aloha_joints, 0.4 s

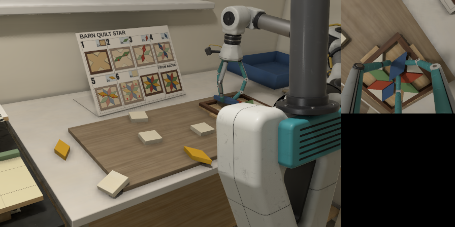R joints 118 59 -101 69 -84 96 -102, 649 -432 847, -3 -1 -100, 37 -93 0, 45, tips 0 -28 200, 25 15 200, -26 15 200. Torso joints 179. Base. Camera -221 446 1316, 74 -53 -41, -56 -83 7
[2.059, 1.027, -1.763, 1.201, -1.472, 1.672, -1.783, 0.26, 0.000, -0.028, 0.200, 0.025, 0.015, 0.200, -0.026, 0.015, 0.200, 0.179, 0.000, 0.000, 0.000]

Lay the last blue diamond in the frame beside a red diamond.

[2.052, 1.049, -1.768, 1.184, -1.488, 1.661, -1.863, 0.17, 0.000, -0.024, 0.199, 0.021, 0.012, 0.199, -0.023, 0.012, 0.199, 0.179, 0.000, 0.000, 0.000]
